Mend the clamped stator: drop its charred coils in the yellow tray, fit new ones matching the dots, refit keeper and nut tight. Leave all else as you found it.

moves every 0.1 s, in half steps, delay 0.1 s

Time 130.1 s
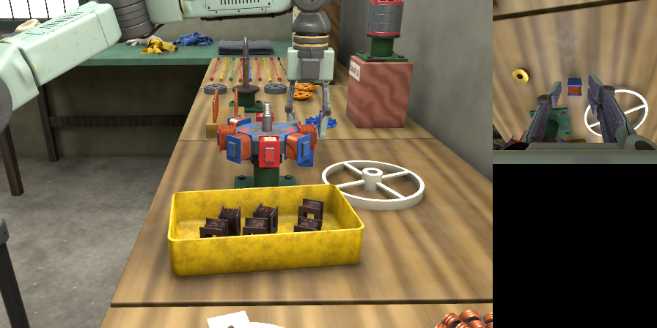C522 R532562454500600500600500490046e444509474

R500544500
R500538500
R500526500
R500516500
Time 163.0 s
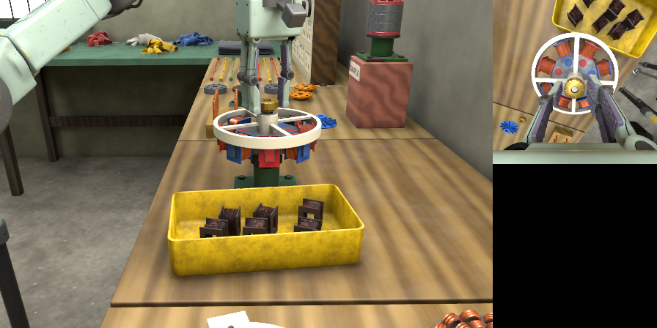C522 R511538417500600500415500447043e440495470

R500500500500388500500e502504501
R500500500500388500500e500502500
R500500500500386500500e504506501
R500500500500388500500e498496499
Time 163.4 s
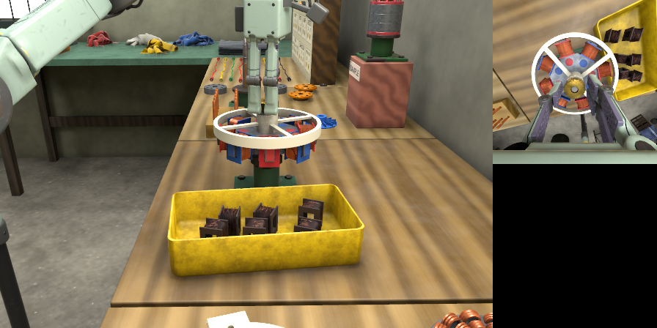C522 R511538417500600500482500402043e440495470

R500500500500388500500e498498499
R500500500500386500500e498498499
R500500500500386500500e501504502
R500500500500386500500e503506503
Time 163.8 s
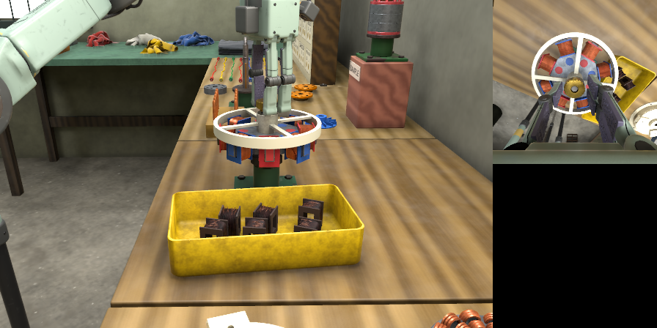C522 R511538417500600500559500420043e440495470

R500500500500386500500e500500500
R500500500500390500500e499496498
R500500500500412500500e502504501
R500500500500438500500
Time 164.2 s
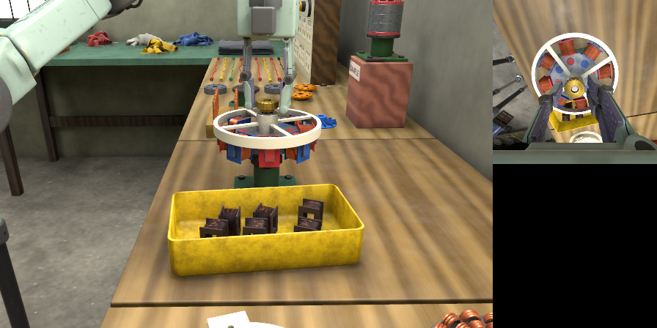C522 R511538417500600500599500487043e440495470

R500500500500468500500
hold
hold
R500502500500500500482
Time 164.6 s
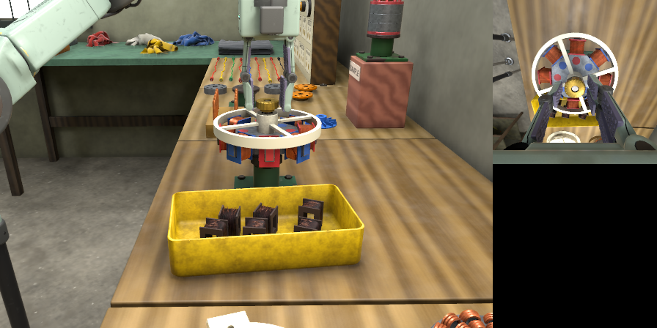C522 R511538417500600500600500508043e440495470

hold
R500500500
hold
hold
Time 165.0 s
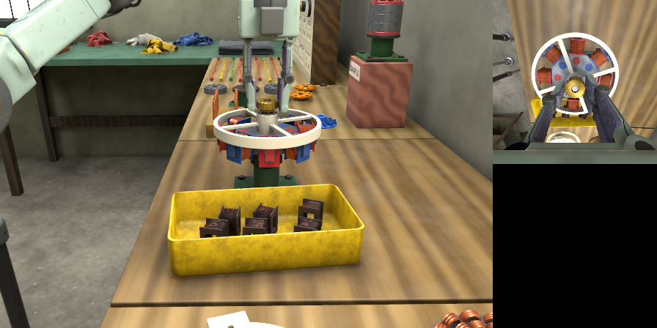C522 R511538417500600500600500508035e440495470

hold
R500500500500508500500
R500500500500546500500
R500500500500588500500
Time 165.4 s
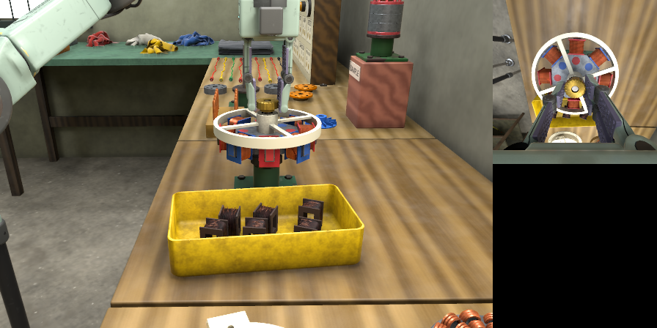C522 R511538417500600500600500502034e440495470

R500500500500608500500e523544508
R502500501500614500500
R502500501500614500500e510518503
R502500501500612500500
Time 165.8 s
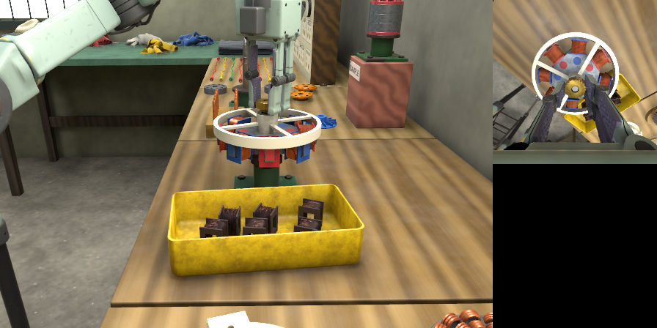C522 R511538417500600500572500430034e444503472

R502500499500612500500e502502501
R502500499500612500500e502500499
R502500499500612500500e498494499
R501500498500612500500e500500500
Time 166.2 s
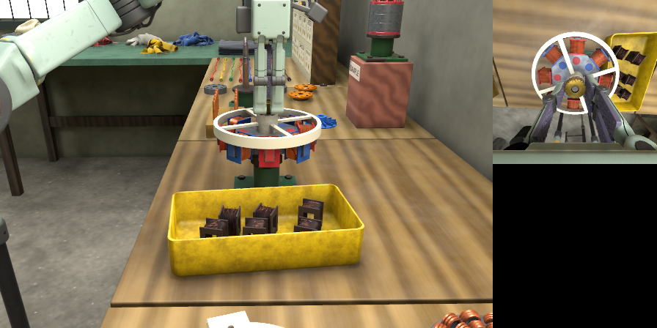C522 R511538417500600500498500400034e445504472

R501500498500614500500e498496499
R501500498500614500500e500500500
R501500498500614500500e498496499
R501500496500612500500e500500500
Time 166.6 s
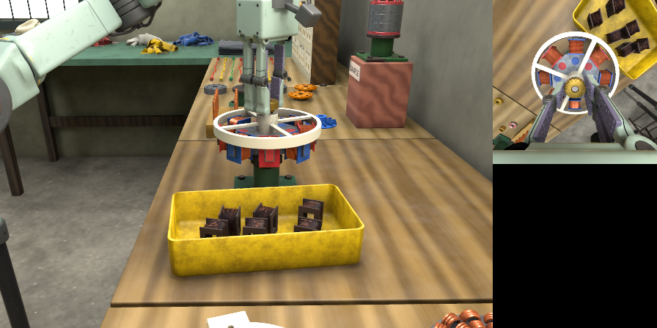C522 R511538417500600500424500435034e445504472

R501500496500612500500e498498499
R501500498500616500500e500500500
R499500498500614500500e498496499
R499500498500612500500e500500500
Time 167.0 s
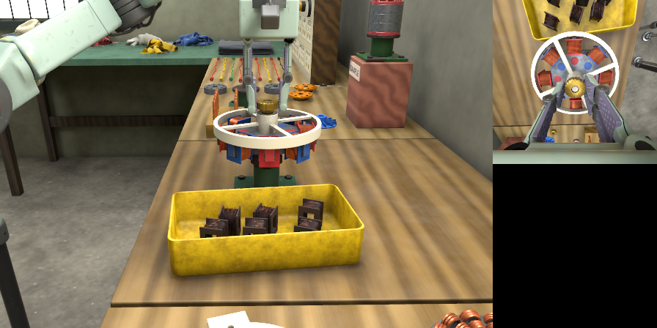C522 R511538417500600500401500512034e445504472

R499500498500614500500e498498499
R499500498499614502500e500500500
R499500498499612502500e498496499
R499500498500614500500e500500500
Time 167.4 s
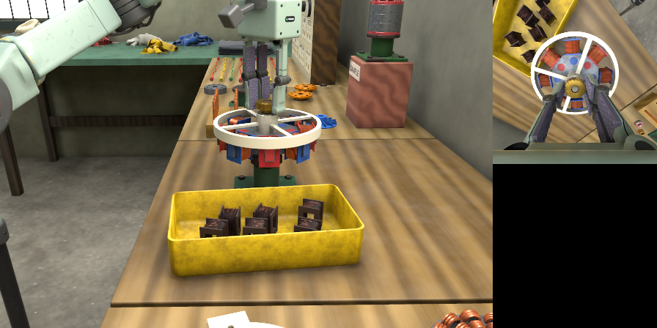C522 R512538417500600500442500581034e445504472

R499500498500612500500e504508501
R498500499499610502500e502500499
R498500499499588502500
R498500499500560500510
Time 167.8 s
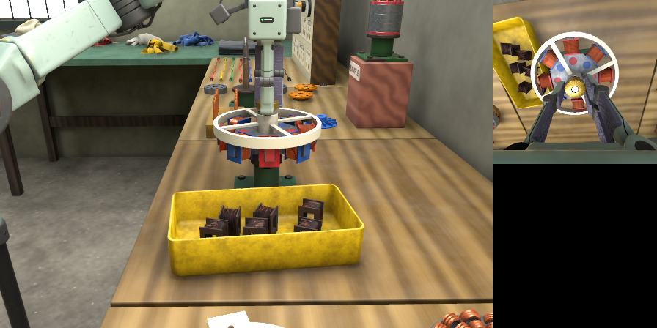C522 R511539417500600500517500598034e445504472

R498500499500534500509
hold
hold
hold
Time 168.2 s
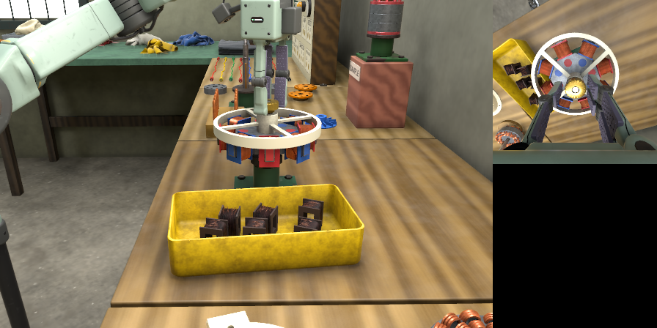C522 R511539417500600500538500593043e446506472

hold
R500498500500454500500e490478497
R500498500500408500500
R500500500500386500500
R500502500500388500500
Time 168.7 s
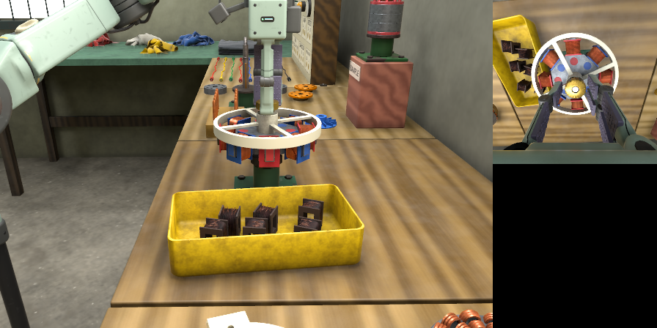C522 R511538417500600500495500600043e444502471

R500500500500388500500
R500498500500384500500e489480495
R500498500500386500500e495490497
R502500501500386500500e500500500
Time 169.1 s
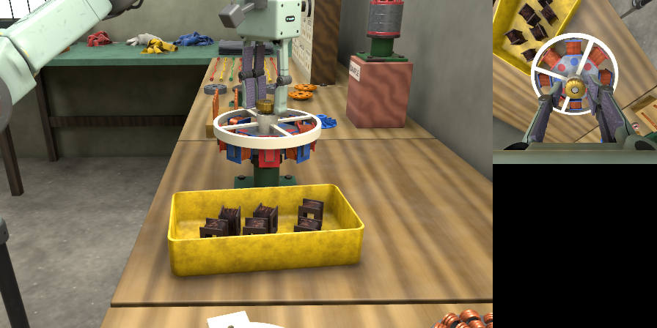C522 R511538417500600500423500564043e441496470

R500500500500386500500e501504502
R500500500500386500500e498500501
R500500500501388498500e498500501
R500500500501386498500e496496499
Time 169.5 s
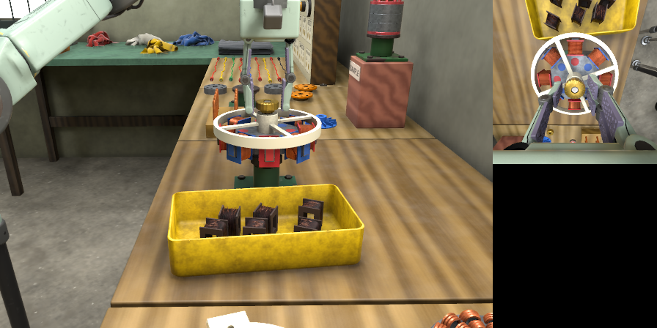C522 R511538417500600500401500487043e441495470

R500500500500386500500e501504502
R500500500500386500500e498496499
R500500500500388500500e499502502
R500500500500388500500e498500499
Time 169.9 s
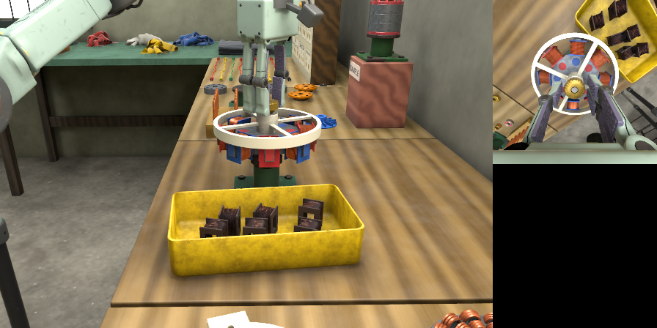C522 R511538417500600500443500418043e441495470

R500500500500388500500e499502502
R500500500500386500500e501504502
R500500500500384500500e499502502
R500500500500384500500e498500499
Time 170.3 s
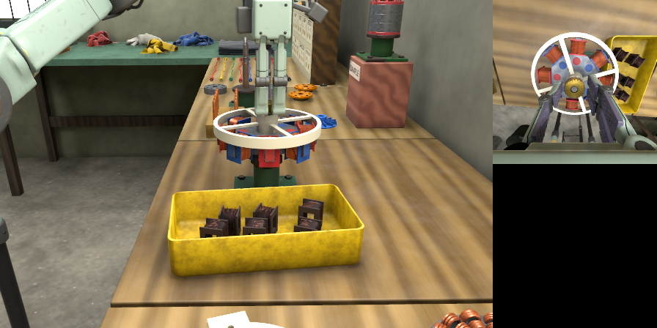C522 R511538417500600500523500403043e441496470

R500500500500388500500e496496499
R500500500500388500500e501504502
R500500500500388500500e498496499
R500500500500392500500e500500500
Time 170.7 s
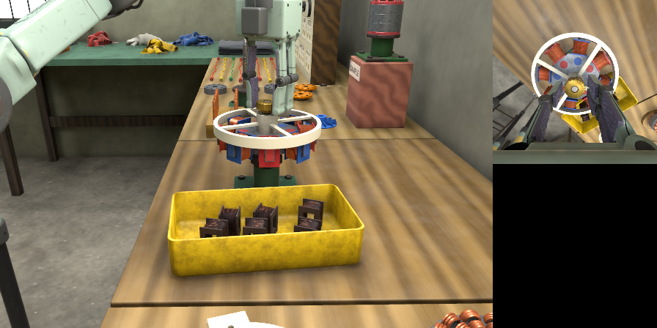C522 R511538417500600500587500451043e441496470

R500500500500414500500e500500500
R500500500500438500500
R500500500500468500500
hold
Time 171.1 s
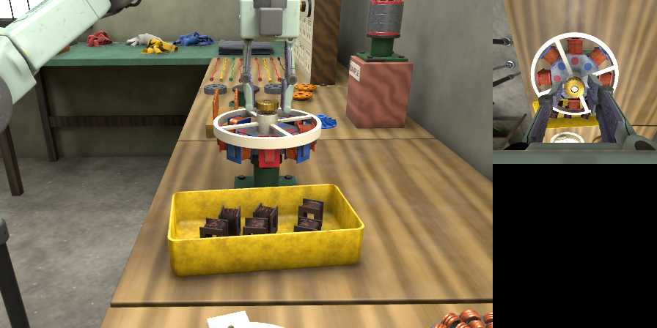C522 R511538417500600500600500506043e440494470

hold
R500500500500500500482
hold
hold
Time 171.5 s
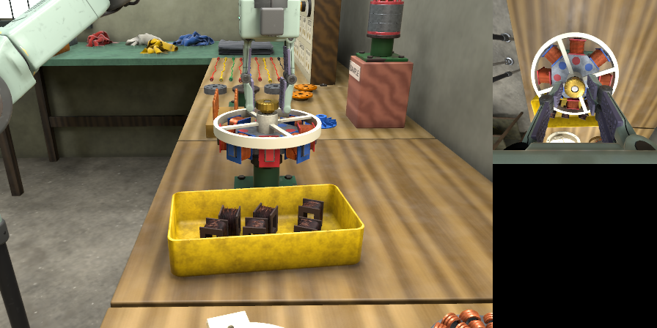C522 R511538417500600500600500508039e440494469

hold
hold
hold
R500500500500508500500
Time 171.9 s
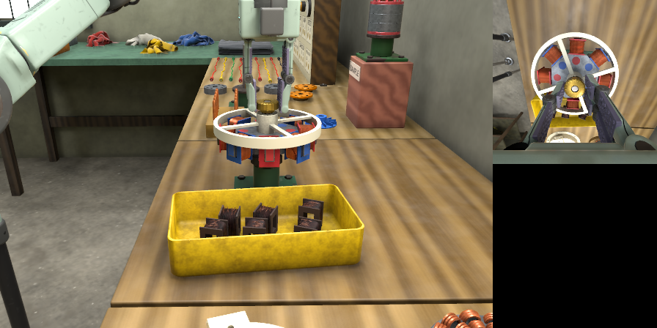C522 R511538417500600500600500508034e440494469

R500500500500546500500
R500500500500588500500
R500500500500610500500e522546510
R500500500500612500500
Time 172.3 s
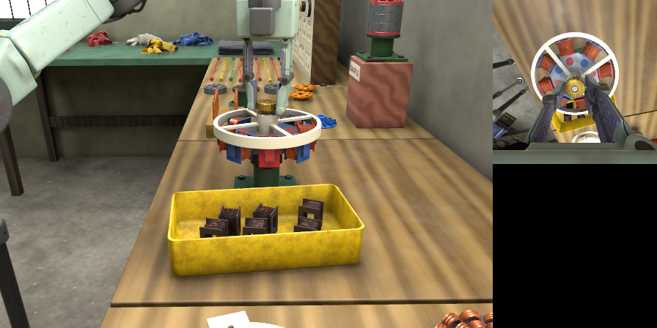C522 R511538417500600500594500466034e441497470

R500500500500614500500
R502500501500612500500e508512502
R502500501500614500500e502502501
R502500501500612500500e498496499
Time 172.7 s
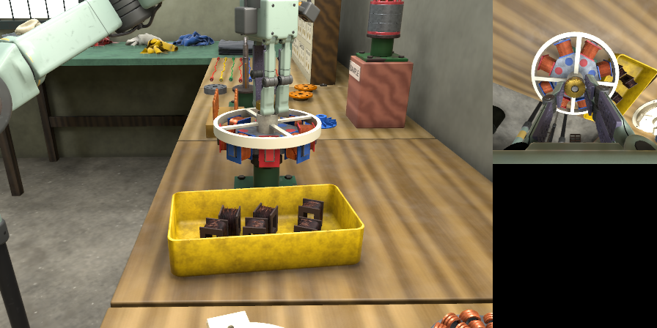C522 R511538417500600500539500408034e445504472

R502500499500614500500e501498498
R502500499500614500500e499494498
R502500499500614500500e500500500
R502500499500614500500e498496499
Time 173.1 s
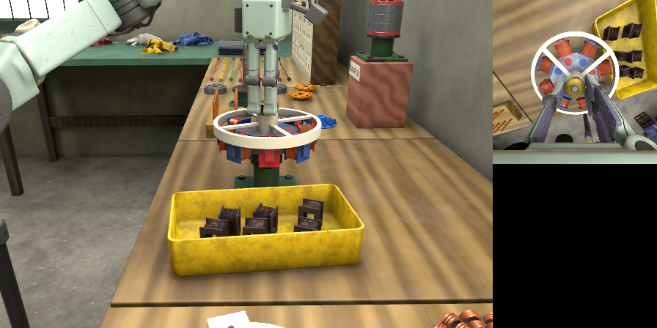C522 R511538417500600500458500409034e444504472

R501500498500614500500e500500500
R501500498500614500500e498496499
R501500496500614500500e502500499
R501500496500612500500e498496499
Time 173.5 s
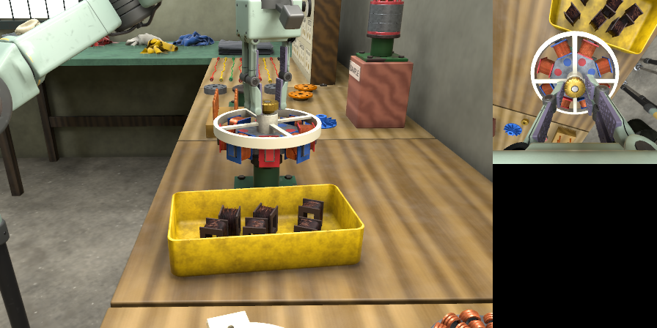C522 R511539417500600500405500470034e444504472

R501500496500616500500e500500500
R501500498500616500500e498496499
R499500498498616499500
R499500498500614500500e500500500
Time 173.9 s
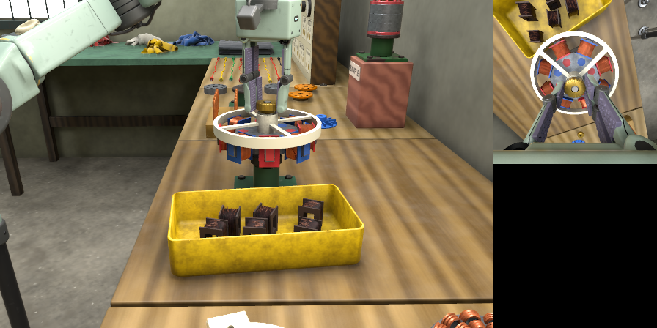C522 R511539417500600501414500550034e444504472

R499500498500614500500e502502501
R499500498500616500500e496492499
R499500498499614502500e502504501
R499500498499610502500e508514500
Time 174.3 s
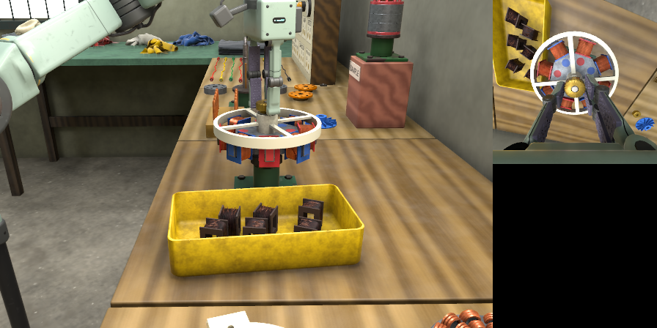C522 R512539417501600500479500598034e445504472

R499500498499590502500e502502501
R498500499499562502510e496490499
R498500499500534500509
hold
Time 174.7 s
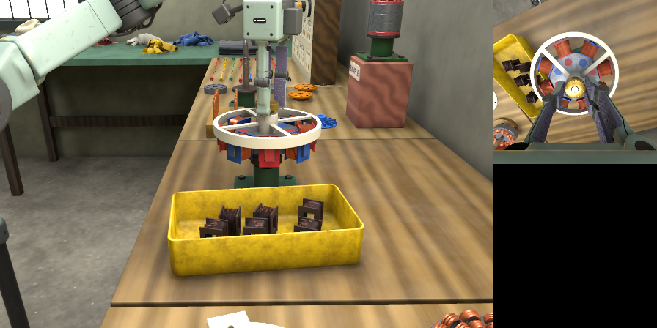C522 R511539417500600500536500593037e445504472

hold
hold
hold
R500500500500456500500
R500500500500412500500
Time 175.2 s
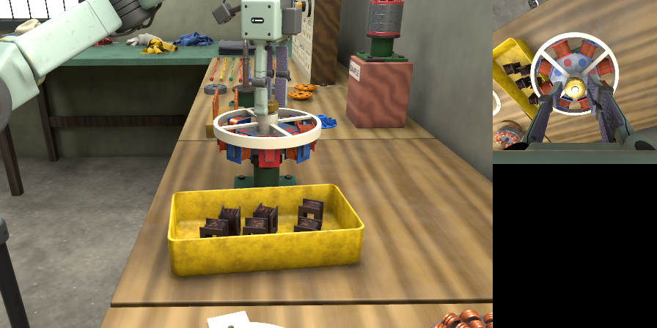C522 R511539417500600500535500594043e445505472

R500500500500392500500
R500500500500392500500e478456490
R500500500500392500500e486470492
R500498500500392500500e495488497
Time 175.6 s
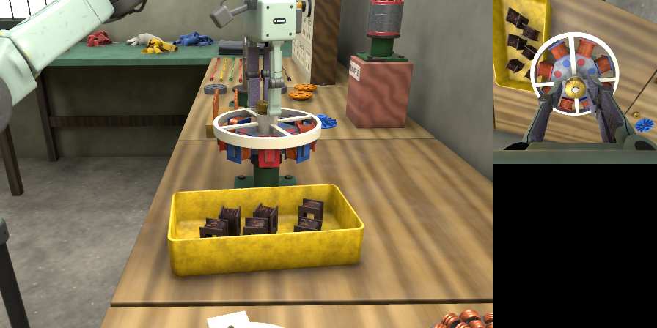C522 R511539417500600501459499591043e441497470

R500500500498392499500e499502502
R500500500498392499500e498500501
R500500500500392500500e500500500
R500500500500394500500e499496498
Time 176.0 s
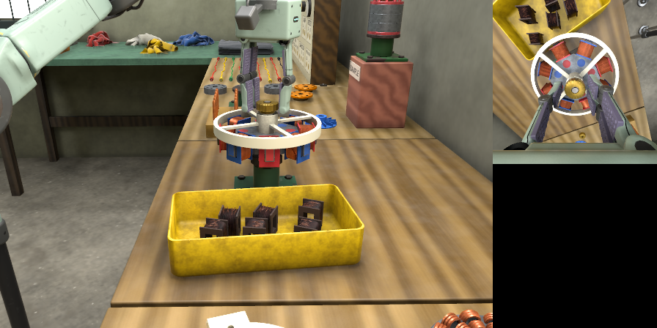C522 R511539417500600500406500534043e441496470

R500500500500392500500e500500500
R500500500500392500500e498498499
R500500500500392500500e503508503
R500500500500392500500
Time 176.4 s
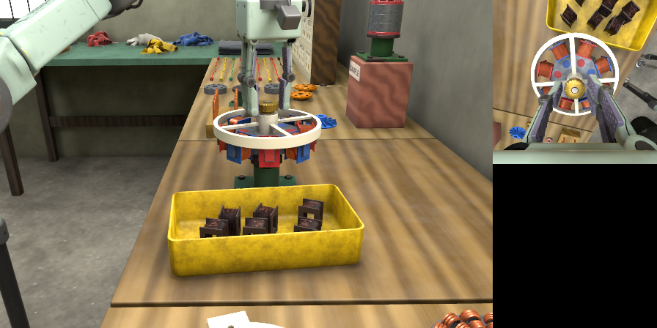C522 R511539417500600500409500458043e440495470

R500500500500392500500e500500500
R500500500500390500500e498496499
R500500500500392500500e501506502
R499500502500392500500e500502500
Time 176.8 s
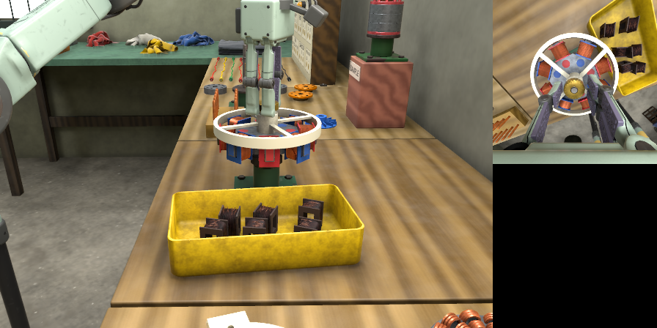C522 R512539417500600500467500406043e440495470

R500500500500392500500e501506502
R500500500500390500500e501496498
R500500500500392500500e500500500
R500500500500392500500e498496499
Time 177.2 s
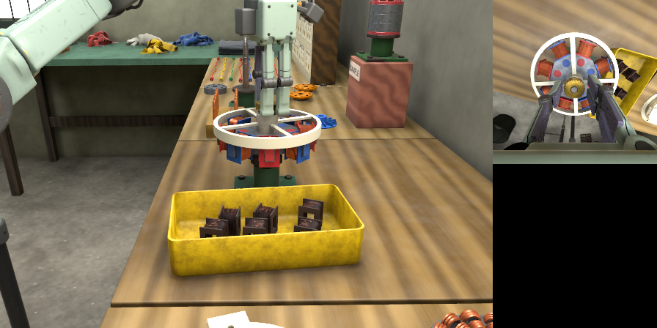C522 R511539417500600500544500410043e440495470

R500500500500392500500e500500500
R500500500500396500500e502504501
R500500500500414500500e505512503
R500500500500442500500
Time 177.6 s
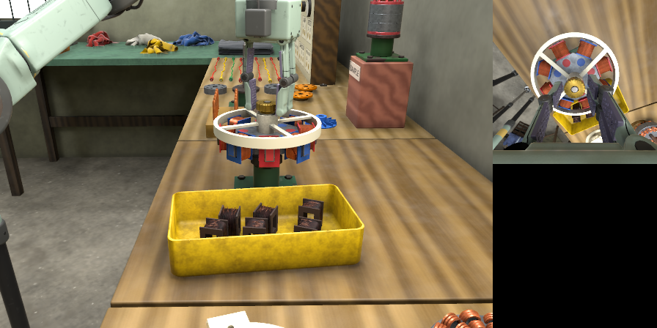C522 R511539417500600500594500465043e440496470

R500500500500470500500
hold
R500500500500498500500
R500500500500500500482
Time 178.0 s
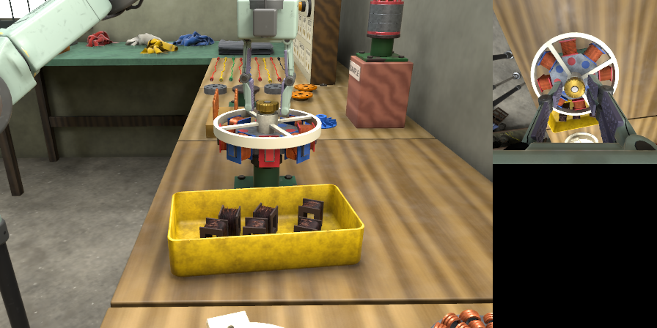C522 R511539417500600500599500484043e440496470

hold
hold
hold
hold
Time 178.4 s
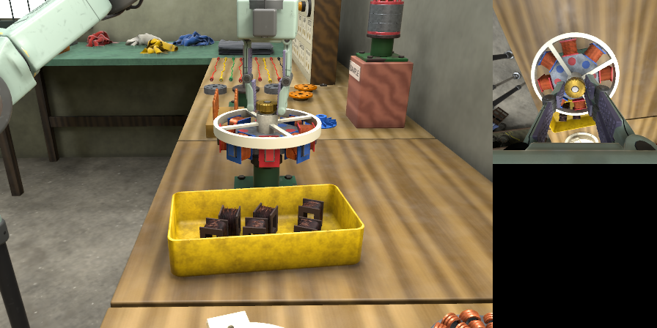C522 R511539417500600500599500484035e440495470

hold
R500500500500508500500
R500500500500544500500
R500500500500584500500
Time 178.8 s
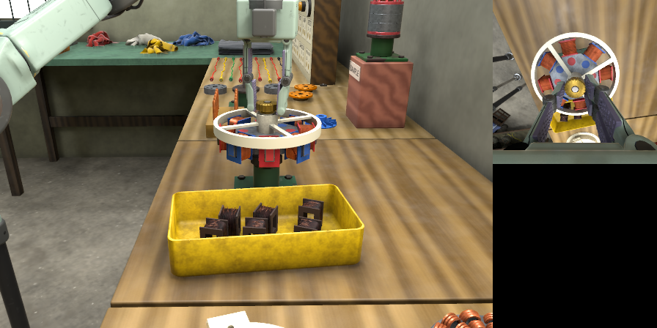C522 R511539417500600500598500479034e440496470

R500500500500606500500
R502500499500608500500
R502500499500610500500e512522503
R502500499500612500500e508514500
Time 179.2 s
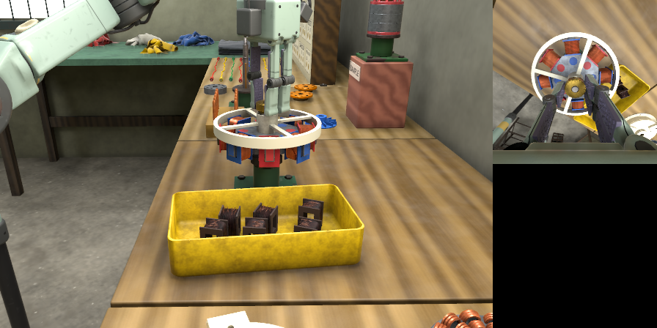C522 R511539417500600500557500418034e444503472

R501500498500610500500e502502499
R501500498500612500500e502500499
R501500498500612500500e501496498
R501500498500610500500e502498499
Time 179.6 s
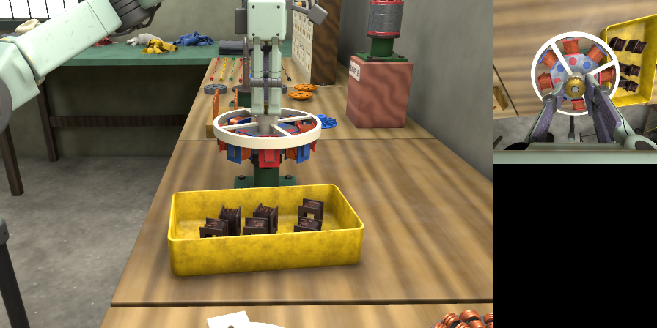C522 R511539417500600500479500402034e444504472

R501500498500610500500e499492498
R501500498500610500500e501498498
R501500498500610500500e504506499
R501500498500612500500e502500499
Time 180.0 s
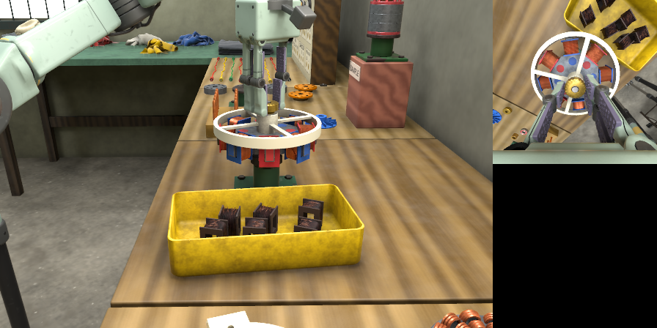C522 R511539417500600500415500447034e444504472

R499500498500608500500e502500499
R499500498500612500500e498496499
R499500498500612500500e500500500
R499500498500610500500e498494499
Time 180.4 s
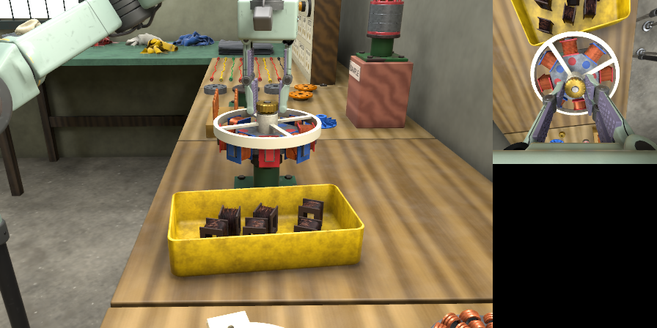C522 R511539417500600500403500525034e444504472

R499500498500608500500
R499500498500608500500e500500500
R499500498500604500500e501498498
R498500499500592500500e496492499
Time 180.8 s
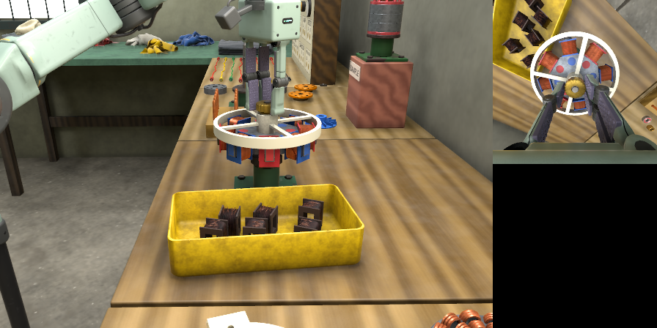C522 R511539417500600500449500586034e445505472

R498500499500580500500e496492499
R498500499500572500500
R502500499500562500500
R502500499500552500500
